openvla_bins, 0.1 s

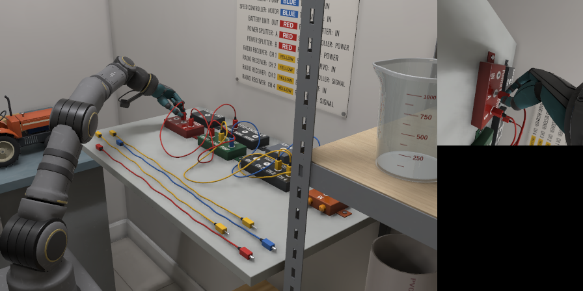R -108 -95 1402, 66 75 1, 39 -35 85, 0, tips 14 31 104, 13 49 105, 6 38 53. Base. Camera 511, 0 -92 -39

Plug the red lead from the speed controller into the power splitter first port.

128 130 128 128 128 128 1 128 128 128 128 128 128 128 128 128 128 128 128
